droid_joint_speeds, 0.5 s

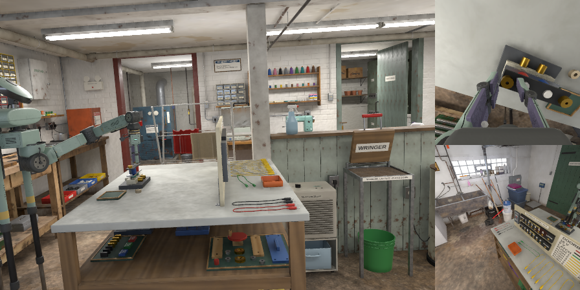R joints -54 107 77 84 74 105 130, 761 88 997, -1 0 -100, 27 -96 0, 36. Torso joints 615. Base. Camera 1144 -1887 1316, 5 99 -13, 100 -6 -6

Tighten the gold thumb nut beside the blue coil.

[0.03, 0.13, -0.01, -0.09, -0.11, 0.03, -0.62, 0.70, 0.000, 0.000, 0.000, 0.000]
